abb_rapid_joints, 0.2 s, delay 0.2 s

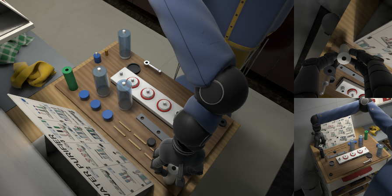R joints 114 -5 -120 72 -66 32 -127, 844 192 115, 0 1 -100, 41 -91 -1, 30, tips 0 -26 177, 15 27 178, -15 26 178. Torso joints 573. Camera 1069 230 760, -48 -32 -82, -60 80 4
MoveAbsJ [113.9,-5.0,-119.9,72.1,-66.0,32.2,-126.6], vmax, fine, tool0;
g_MoveTo 30.0;
Set_thumb [0.0,-25.9,177.1];
Set_index [15.2,26.8,178.1];
Set_middle [-15.2,26.4,178.2];
Set_torso [572.9];

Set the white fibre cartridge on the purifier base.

MoveAbsJ [114.6,-5.1,-119.7,71.9,-66.4,32.9,-126.9], vmax, fine, tool0;
g_MoveTo 13.1;
Set_thumb [0.0,-13.8,172.7];
Set_index [15.2,16.6,175.0];
Set_middle [-15.2,16.2,175.1];
